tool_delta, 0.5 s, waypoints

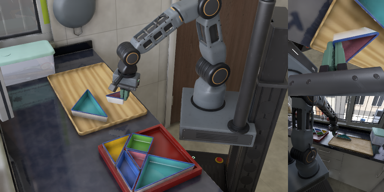R -70 725 1046, -9 100 2, -96 -9 28, 3. Base. Camera 827, 0 57 82, 100 -1 0

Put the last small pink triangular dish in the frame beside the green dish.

R605352495501500500497 B500500500
